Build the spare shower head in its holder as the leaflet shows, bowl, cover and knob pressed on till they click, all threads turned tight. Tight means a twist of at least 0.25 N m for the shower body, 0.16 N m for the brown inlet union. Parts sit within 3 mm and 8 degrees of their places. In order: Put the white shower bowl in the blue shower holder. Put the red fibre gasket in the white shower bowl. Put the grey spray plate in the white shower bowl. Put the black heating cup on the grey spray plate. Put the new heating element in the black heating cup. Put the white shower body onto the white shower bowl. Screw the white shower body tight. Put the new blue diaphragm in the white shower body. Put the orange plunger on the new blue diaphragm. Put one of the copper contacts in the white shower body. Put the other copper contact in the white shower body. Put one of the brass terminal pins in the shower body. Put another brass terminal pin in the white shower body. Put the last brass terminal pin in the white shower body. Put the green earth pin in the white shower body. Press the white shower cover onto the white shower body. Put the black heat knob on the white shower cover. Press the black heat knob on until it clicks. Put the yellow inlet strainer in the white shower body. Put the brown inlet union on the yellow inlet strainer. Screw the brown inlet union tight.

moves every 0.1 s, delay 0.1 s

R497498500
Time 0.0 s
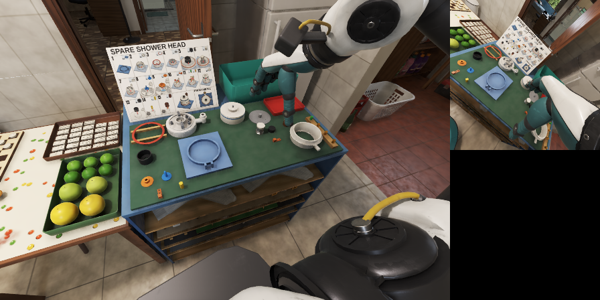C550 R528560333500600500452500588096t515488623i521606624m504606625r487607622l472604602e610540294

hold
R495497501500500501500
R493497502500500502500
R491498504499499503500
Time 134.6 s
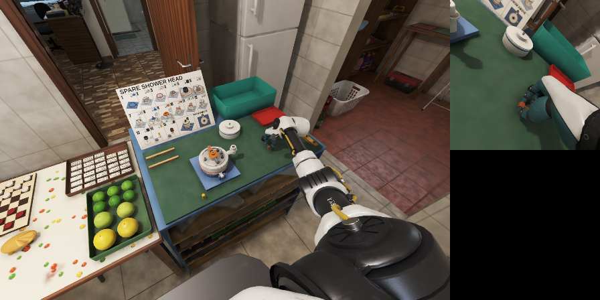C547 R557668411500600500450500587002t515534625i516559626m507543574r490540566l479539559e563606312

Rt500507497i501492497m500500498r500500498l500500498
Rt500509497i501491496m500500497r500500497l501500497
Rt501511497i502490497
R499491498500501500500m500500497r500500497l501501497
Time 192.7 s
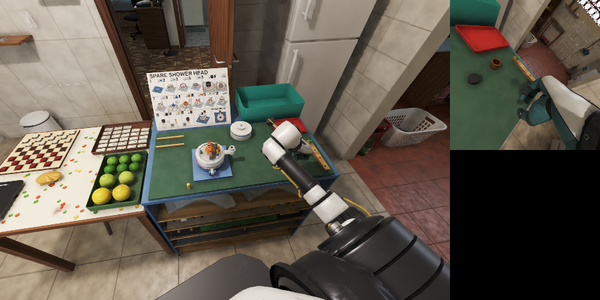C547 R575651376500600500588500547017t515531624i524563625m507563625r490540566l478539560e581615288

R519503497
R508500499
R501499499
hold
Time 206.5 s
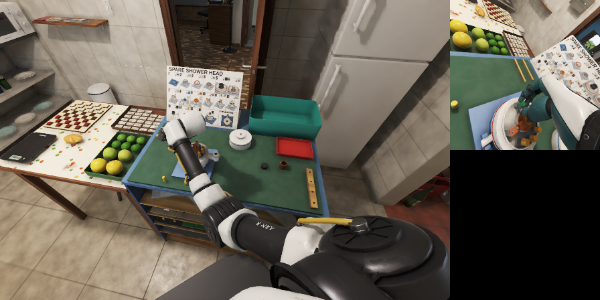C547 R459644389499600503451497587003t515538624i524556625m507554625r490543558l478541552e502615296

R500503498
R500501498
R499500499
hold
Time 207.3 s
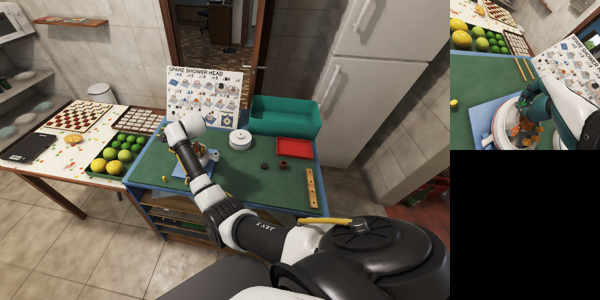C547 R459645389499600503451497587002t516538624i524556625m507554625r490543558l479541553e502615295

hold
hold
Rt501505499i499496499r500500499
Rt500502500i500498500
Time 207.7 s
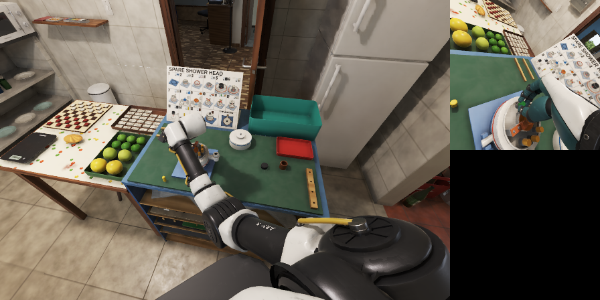C547 R460645389499600503451497587002t516538624i524556625m507554625r490543558l479541552e502615295

Rt500499500i500501500m500501500r500500501
Rt500497500i500503500m500503500r500500501
Rt500496500i500504500m500505500
Ri500503500m500504500
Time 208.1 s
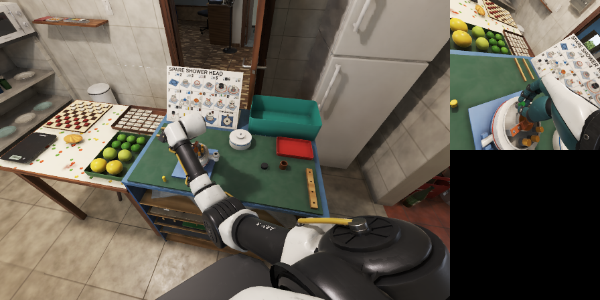C547 R460645389499600503451497587005t516536624i524558625m506555625r490543558l479541552e502615295

Rt500498500m500504500r500500501l500500501
R499498498m500503500r500498503l500499502
Rr500498504l500498505
R499494498r499500504
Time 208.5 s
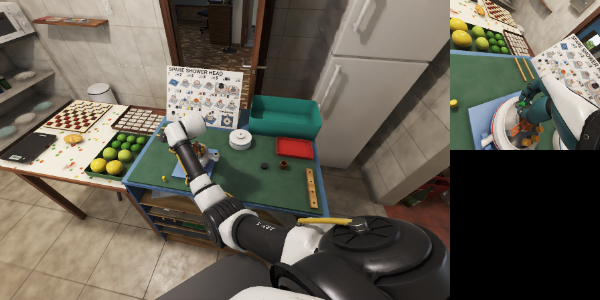C547 R460645389499600503451497587012t516533625i524560625m507559625r490542559l479541553e502615295

R500489499t499499500r499501503l500499504
R500482499r500500502
R500479499r500500502l501500502
R499483499
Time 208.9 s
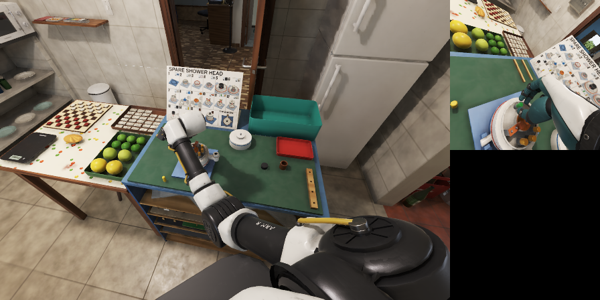C547 R460642389499600503451497587013t515533624i524561625m507561625r490542564l478539558e501614296

Rr500499501
Rr500499501
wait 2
Rt509504500i501510502m500503501r500500501
Rt534519493i503537500m500519506r500499512l500499503
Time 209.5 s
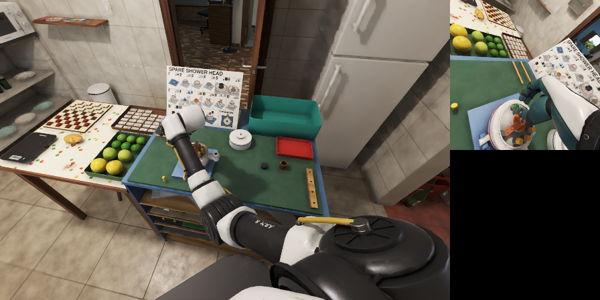C547 R459638389499600503451497587013t515532624i524561625m507561625r490540566l479539559e501613297

Rt548536480i504564487m500549503r498516542l498504523
Rt541550464i502568473m498578484r493563552l490533544
Rt511555456i499543477m498570474r493598525l481576529
Rt496539466i498520485m498544475r495590491l483580503
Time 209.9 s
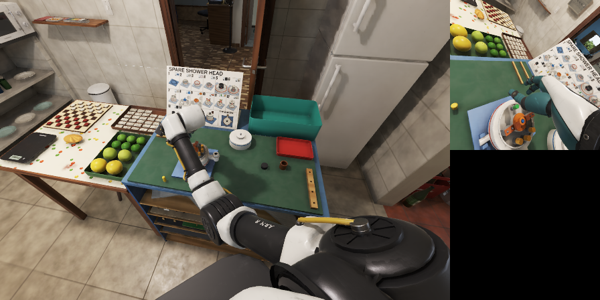C547 R459638389499600503451497587036t563563608i528620617m507608629r488554607l478542583e501613297

R500498498t494519482i499507493m499511492r499541485l489546490
Rt495504497i497497503m499496504r500509493l499511493
Rt498489508i492469521m499467518r501483511l500497502
Rt490475514i491438526m500419508r503442514l503473511
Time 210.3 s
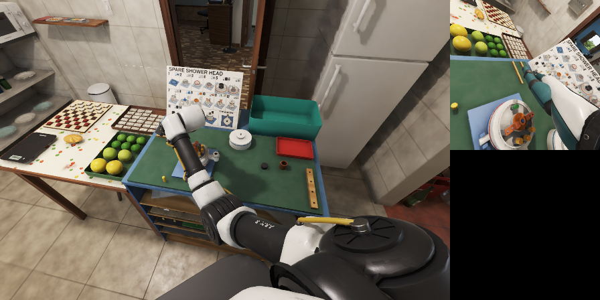C547 R460638389499600503451497587027t561601575i526639603m504647609r483637605l462616592e501614296

Rt479462511i494427517m501406474r506409486l512435499
Rt467455498i498444503m502430450r506422454l515428472
Rt472466492r504459449l510451458
Rt484480493i501487497l505484468
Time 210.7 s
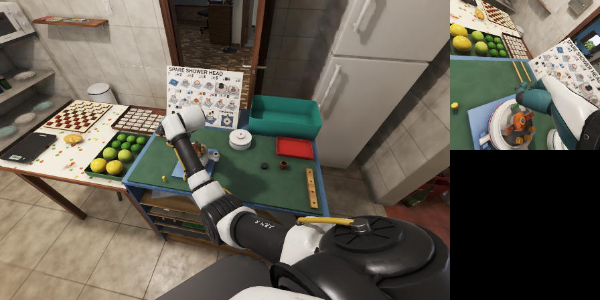C547 R460638389499600503451497587000t539566588i517562628m505549594r488548598l472554594e501614296

Rt493494496i500496499l504499489
R500498499t497498498r500500497l501500495
R502492501i500498499l501501497
R506485505500499499500
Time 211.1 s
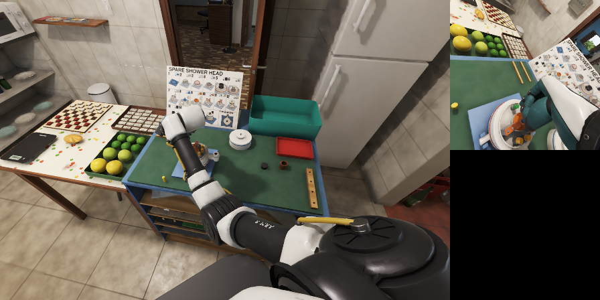C547 R460638389499600503451497587000t523546581i517550625m506544575r490540568l477538562e501614296

R514486513500495499500t499499500
R522494521499491499500i500499500
R524505523498490500500i500498500
R521512520498491500500i500499500
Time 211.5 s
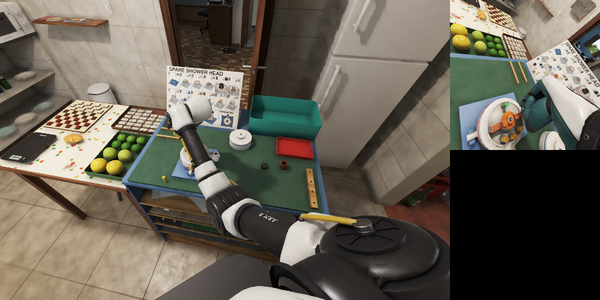C547 R466634394500600502445499584000t522544580i517548624m506544575r490540567l478539560e506611304

R513515512499493500500i500501500
R505514504
R500510499
Ri500502501
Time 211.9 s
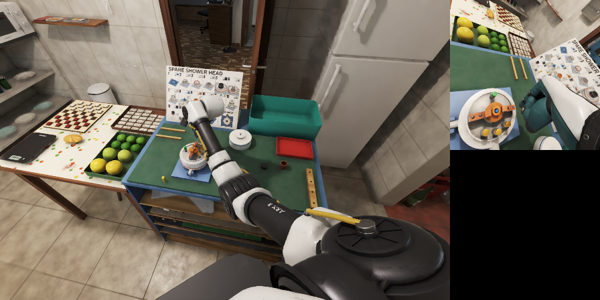C548 R471641400500600500437500578000t521544580i518546624m506544575r490540567l478539560e511609309

Ri500502501
hold
hold
R500499498
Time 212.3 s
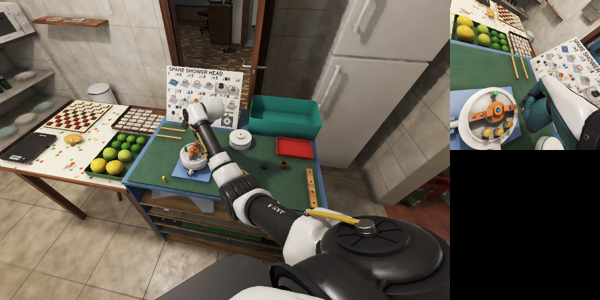C547 R471642400500600500437500578000t521544580i518548625m506544575r490540567l478539560e512610309

R500501497
R499502497
R499502497
R499501497
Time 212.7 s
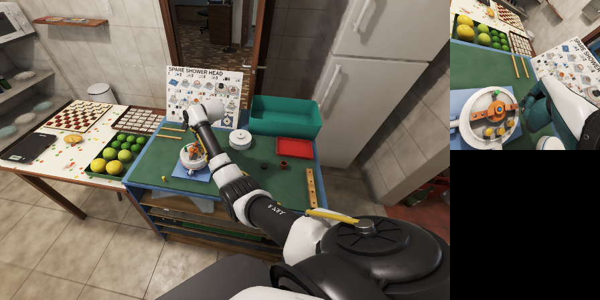C547 R471643400500600500437500578000t521544580i518548625m506544575r490540567l478539560e512610308

R499501497
R499500497
hold
R500499498i499500500
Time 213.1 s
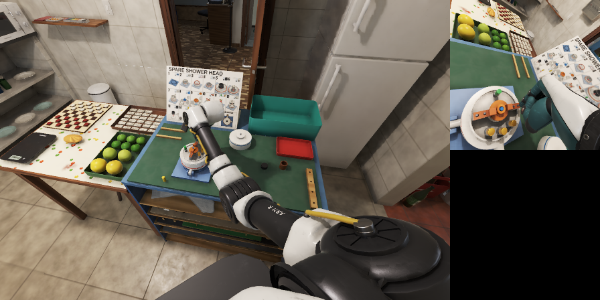C547 R471644399500600500437500578000t521544580i518548625m506544575r490540567l478539560e512611308

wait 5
R499499498
hold
hold
R500499498i500499500
hold
hold
R500497500
R500496501
R500493501
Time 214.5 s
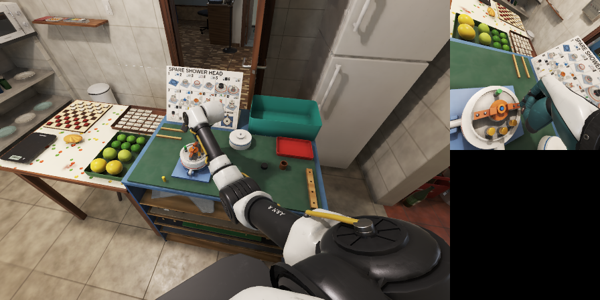C547 R471644399500600500437500578000t521544580i517548625m506544575r490540567l478539560e512611308

R500490502
R500488501
R500488499
R500491499
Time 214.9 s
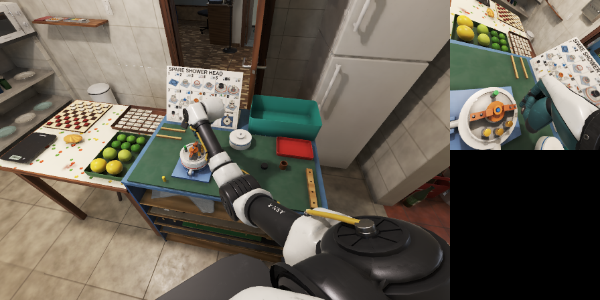C547 R472641400500600500437500578000t521544580i517548624m506544575r490540567l478539560e512609309

hold
hold
hold
Rt499500502i500503501
Rt499498518i499518504m500501511
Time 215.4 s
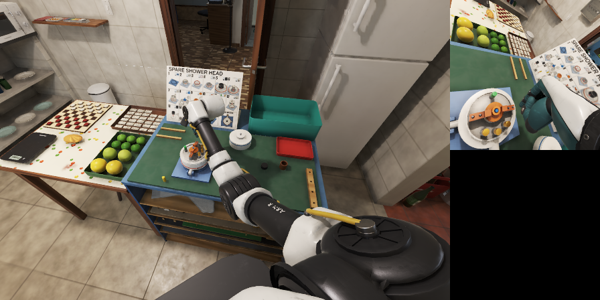C547 R472639400500600500437500578000t521544580i517548624m506544575r490540567l478539560e512609309

Rt496481538i501535504m499514534
Rt495458541i503547500m499544547
Rt495448526i505538498m500558539l501500500
Ri506527496m502548518
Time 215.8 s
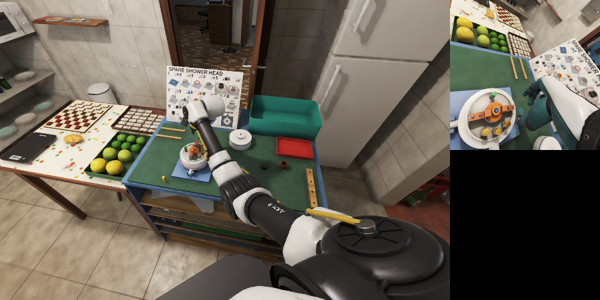C547 R472639400500600500437500578044t517519622i518587628m505567617r490540567l478539560e512609309

Rt499480498m502527502
Rt500493498
Rm500504499
hold
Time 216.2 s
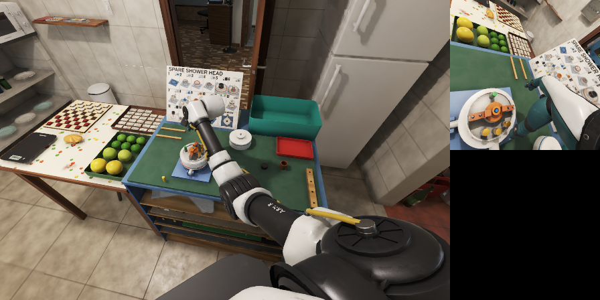C547 R472639400500600500437500578096t515489623i523605625m507606625r490540567l479539560e512609309

Rt500499500
Rt500504501i500497501m500497500
R503491500t500517501i500488500m500487500
R508482502500501499500t500516501i500488500
R521480508501502500500t500513500i500490499m500488500
R536485514500504500500t500512500i500490500m500488500
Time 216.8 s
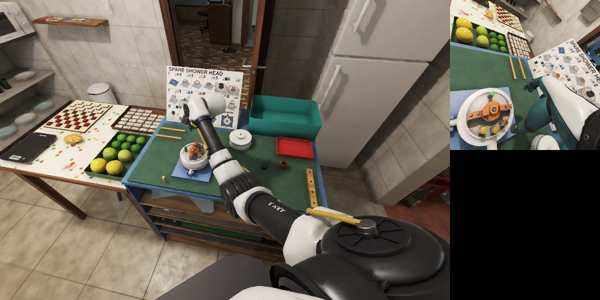C547 R473636401500600500438500578079t515501625i523594626m506596625r490540567l479539560e512608310

R545491518500507500500t500507500i500489500m500488500
R548495520500510500500t500507500i500494500m500494500
R548500519500511500500i500495500m500495500
R547504519500513500500t500503500i500499500m500499500r500500499
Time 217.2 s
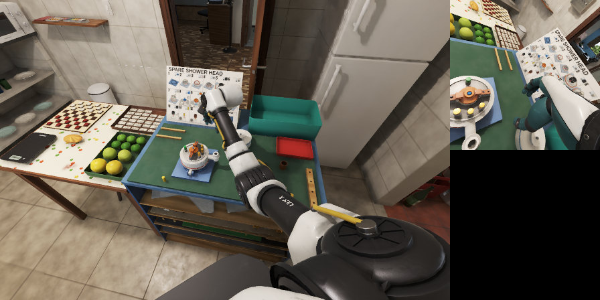C547 R491633409500600500446500584057t515511624i523582625m506583625r490540567l479539560e523607315

R546509518500513500500t500499500
R546514518501511499500t500502500i500499500m500499500
R540520516501508499500t499500500
R531526512501506500500t500503500i500498500
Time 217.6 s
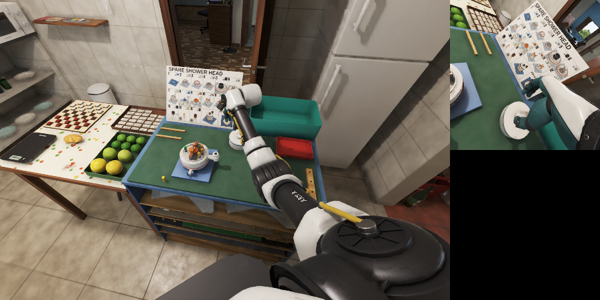C547 R512637417501600500461500592054t515513624i523581625m506582625r490540566l479539560e534605319

R519526507t500499500i501500500m500499500
R509523502500502500500
R501513499t500499500
R499504498
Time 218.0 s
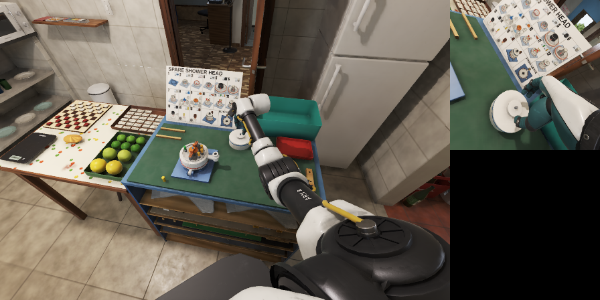C548 R521649422500600500467500594052t515514624i524580625m506581625r490540566l479539560e537604320

hold
R500498498
hold
R500501498
R499505498501500500500
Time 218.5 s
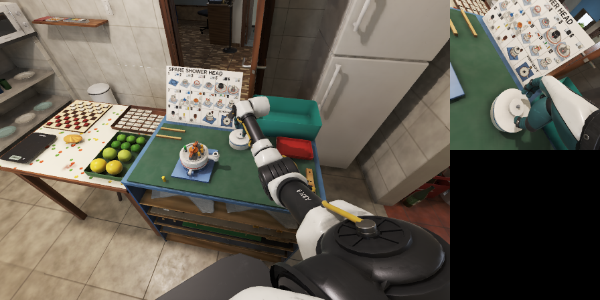C547 R521650421500600500467500595052t515513624i524581625m506581625r490540566l479539560e537604319

R499510498
R500512498
R500511498
R499508498
